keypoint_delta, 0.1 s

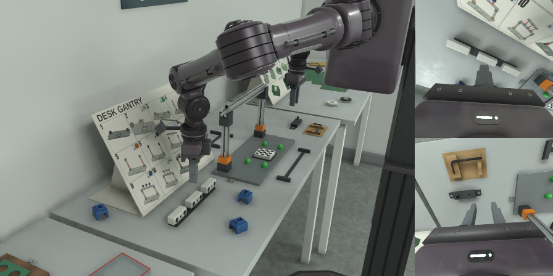R 362 494 1576, 0 100 0, -47 0 -88, 34. L -28 525 970, 1 100 0, 13 0 99, 0. Base. Camera 1399, 1 39 92, 100 -2 0

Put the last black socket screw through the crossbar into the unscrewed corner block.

R524520542484500506512500496 L500500500 B500500500
